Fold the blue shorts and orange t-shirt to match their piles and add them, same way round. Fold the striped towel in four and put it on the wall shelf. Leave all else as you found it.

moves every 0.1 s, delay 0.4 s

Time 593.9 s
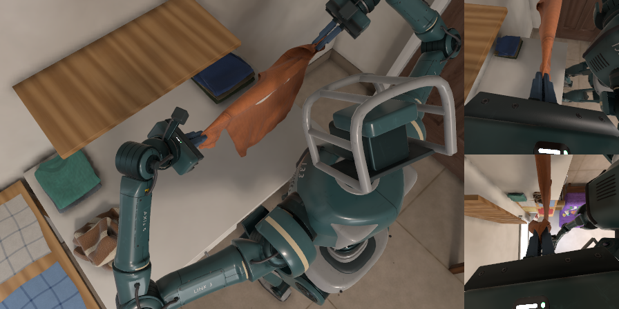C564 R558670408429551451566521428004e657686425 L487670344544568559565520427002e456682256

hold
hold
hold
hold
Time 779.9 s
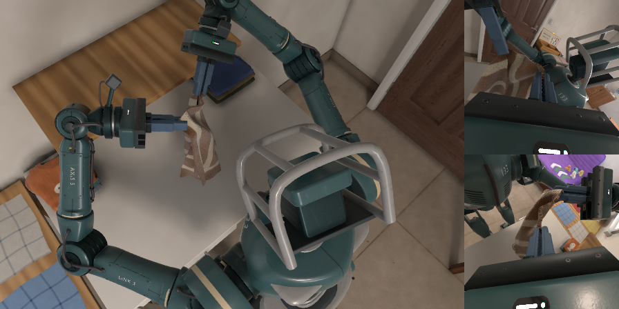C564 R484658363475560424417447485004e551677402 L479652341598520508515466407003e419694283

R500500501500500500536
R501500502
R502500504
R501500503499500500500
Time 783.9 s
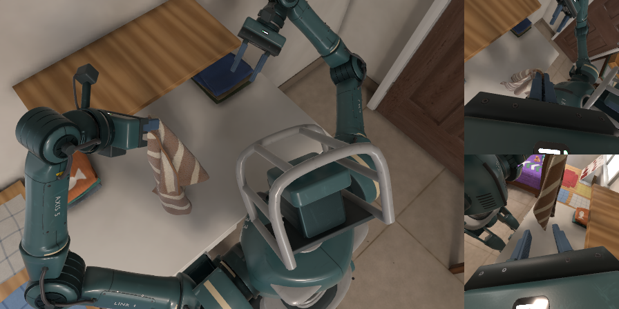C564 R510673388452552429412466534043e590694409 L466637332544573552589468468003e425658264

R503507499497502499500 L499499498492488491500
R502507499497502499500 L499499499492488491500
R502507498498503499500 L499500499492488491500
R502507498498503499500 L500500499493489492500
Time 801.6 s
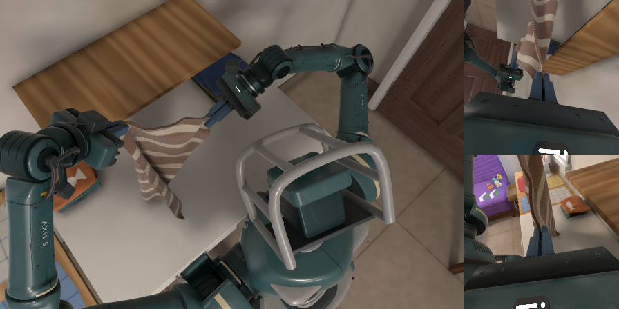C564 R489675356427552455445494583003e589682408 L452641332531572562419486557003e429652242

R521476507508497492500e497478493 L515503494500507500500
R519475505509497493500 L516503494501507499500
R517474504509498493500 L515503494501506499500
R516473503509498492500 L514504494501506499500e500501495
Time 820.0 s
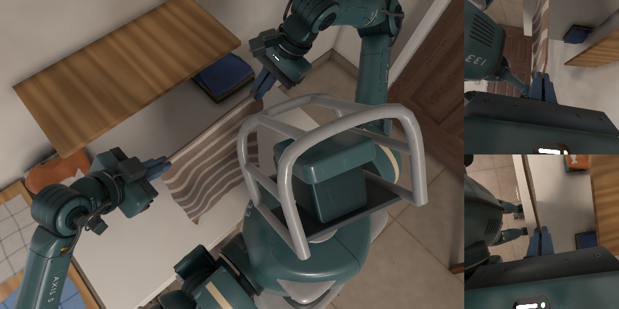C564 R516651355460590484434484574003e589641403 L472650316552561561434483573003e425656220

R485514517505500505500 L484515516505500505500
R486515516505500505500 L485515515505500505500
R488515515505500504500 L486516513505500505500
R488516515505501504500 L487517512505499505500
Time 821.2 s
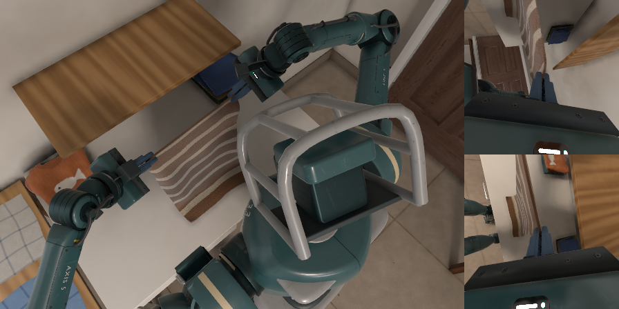C564 R502673371444583501439459568003e592654406 L458672331542556572440458568003e424662220

R489517514505500504500 L487517512505500505500
R489517514505500504500e504508501 L488517512505499505500
R489517514505500505500 L488518512505499505500
R489517513506500505500 L487517511505500505500
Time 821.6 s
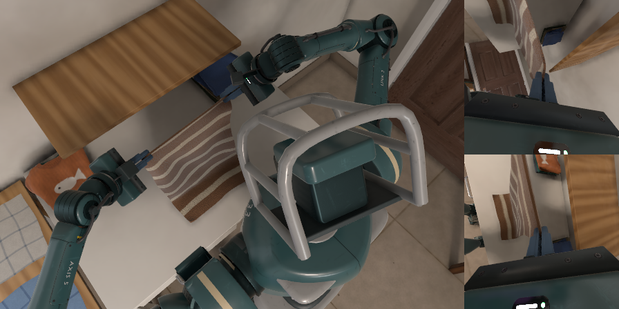C564 R497680376439579507442450564003e593659407 L453679337538553576442450564003e423663221

R489517513505501504500 L487517512505500505500
R489517514505501504500 L487517512505499504500
R489517514505500505500 L488517512505499504500
R489517514505500505500 L488517512504500505500
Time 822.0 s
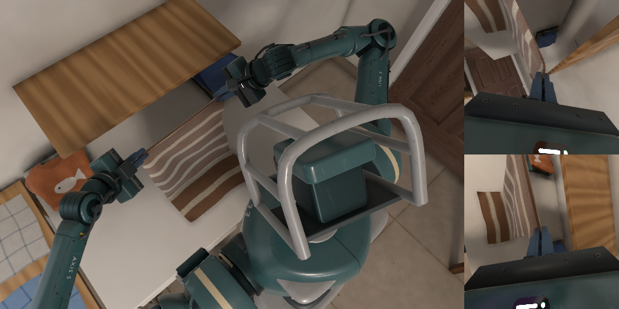C564 R492688382434574512445442560003e594663408 L448687342535550579446441560003e422665223

R490517514505501504500 L487518512504500505500
R489518514505501504500 L487518512505500505500
R489517514505500505500 L488517511505500505500
R490517513505500505500 L488517511505499505500
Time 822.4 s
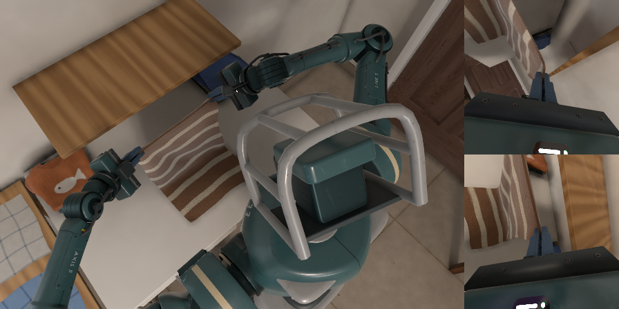C564 R487695387430569517449434556003e594668408 L443694347532546583450434556003e420666227

R490517514506501505500 L488517511505499505500
R489517513505501504500 L487517511505500504500
R491514511504500503500 L489514509504500503500
R494510509503500503500 L492510507503499503500
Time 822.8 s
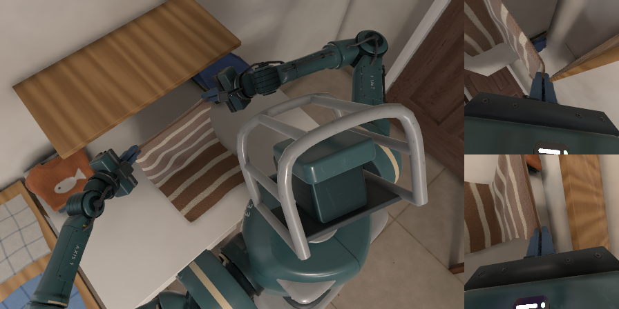C564 R483703392425563521453428551003e593673408 L439702352529543586455427552003e419669231

R498505505
R500502503 L498502501
hold
hold
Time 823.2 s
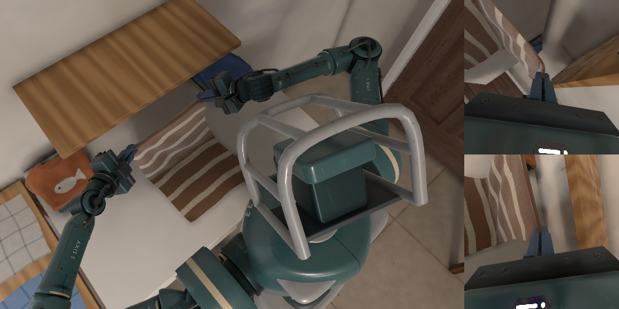C564 R479710397422557525458422546003e592678408 L434709357527539588458422547003e418673234

hold
hold
hold
hold
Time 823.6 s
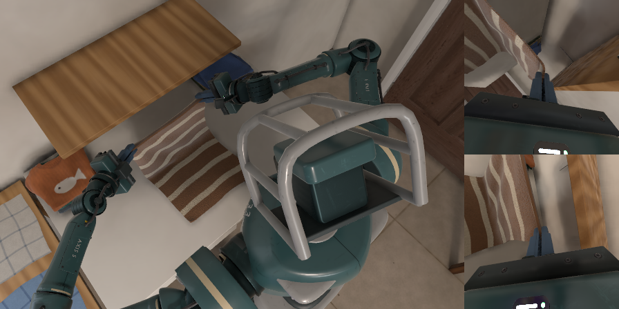C564 R478711397421556526458421546003e592678408 L434710357526538589459421546003e418674235

hold
hold
hold
hold
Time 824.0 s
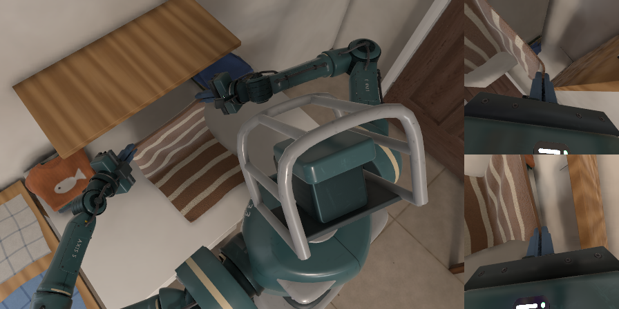C564 R478711397421556526458421546003e592678408 L434710357526538589459421546003e418674235

hold
hold
hold
hold
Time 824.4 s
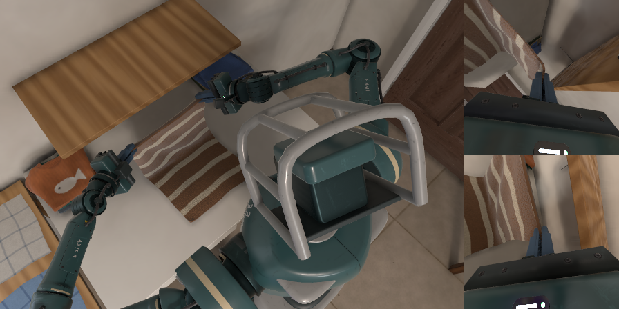C564 R478711397421556526458421546003e592678408 L434710357526538589459421546003e418674235

hold
hold
hold
hold
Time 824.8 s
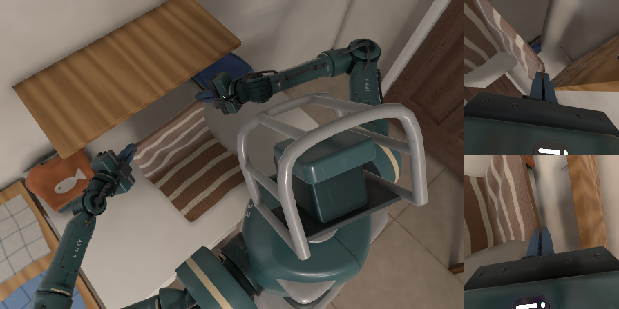C564 R478711397421556526458421546003e592678408 L434710357526538589459421546003e418674235

R501505502501501500500 L499503501
R501510503 L499509502501501500500
R502516503 L500515503
R503520503500502500500e502506499 L501518503
R503522503 L502519503
R503520502 L502519502500501500500
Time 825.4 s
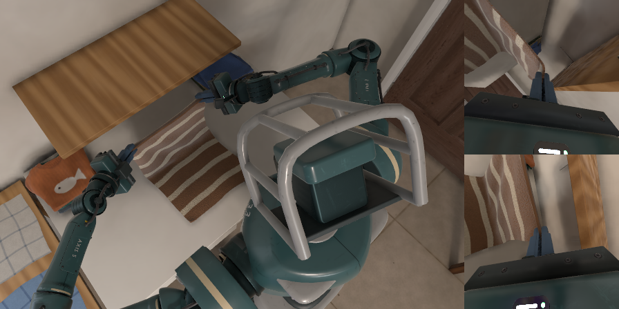C564 R478712397422556526459421545003e592679408 L434711358526538589459421546003e417675235

R503519501500501500500 L503519501
R504518499 L503518499
R506517496 L505516497499500500500
R509517494499500499500 L507516494
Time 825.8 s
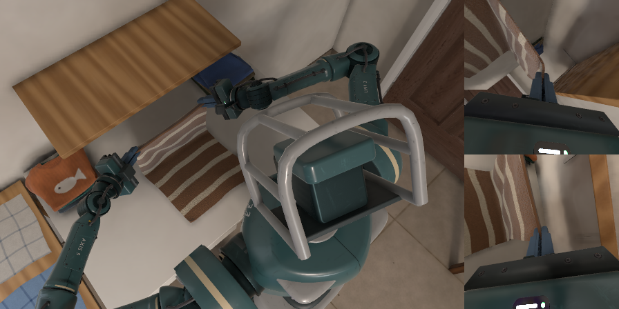C564 R479720398422556528459421546003e593683407 L435719359527537589459421546003e417680237

R510516492 L510516492499500499500
R511515490499501499500 L510515490499500499500
R512515489499501499500 L512515489498500500500
R513515488499500499500 L513515488498500500500
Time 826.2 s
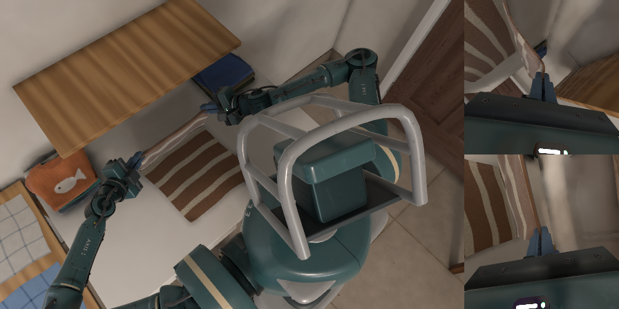C564 R482728397423557528459422547003e594687406 L437726358528538588459422547003e418684238

R514515488499500499500 L513515487498500499500
R514515487498501499500 L514515486498500499500
R514515486498501498500 L514515486498500499500
R515515486498500498500 L514514486498500499500
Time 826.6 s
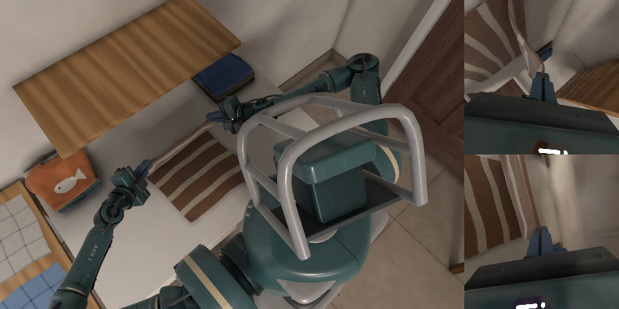C564 R487735392424559527458423549003e597690405 L442733354528540587459423549003e418685236

R514515487 L514514486498499499500
R513515488498500499500 L513515487497499499500
R513515488498501498500 L512515489497500499500
R512516489498500498500 L511515489498500499500
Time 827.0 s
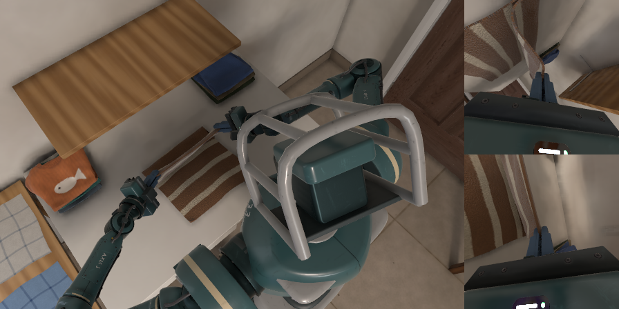C564 R493741386426561526457426551003e601693403 L447740348529542586457425551003e419686233

R511516489498500498500 L512516488497500498500
R511516489497500498500 L511515489497499498500
R512516489497500498500e503502498 L511515489497499498500
R512516490497500498500 L511516488496499498500
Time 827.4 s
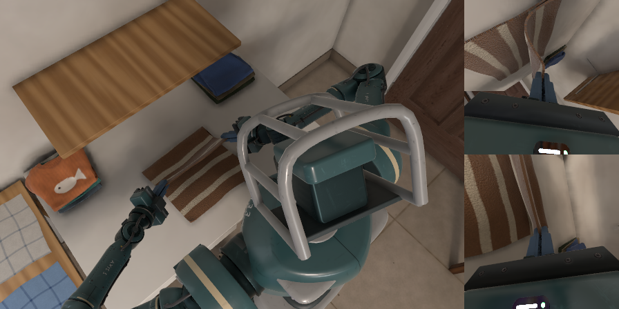C564 R499748381427564525455428553003e603696401 L453746343529545585455428553003e420686232

R511515489497500497500 L511516488496499499500
R512516489496500497500 L511515489496499499500
R512515489497500497500 L511515489496499498500
R512515489497500497500 L512515488496499498500
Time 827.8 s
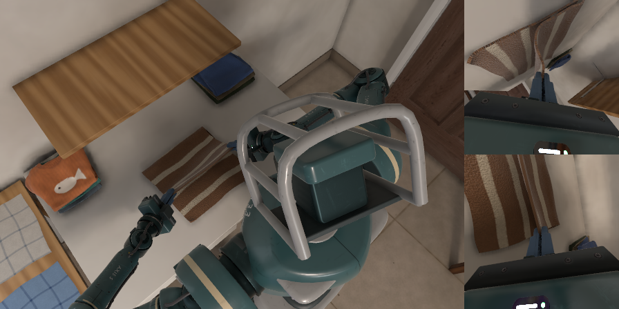C564 R504755376429567522453431556003e605698400 L458753338529548583453432556003e420687233

R512515488496500497500 L512515487495499498500
R512515488496500497500 L512515488495499498500
R512514488497500497500 L512515488495499498500
R512514489497500497500 L512514487495499499500
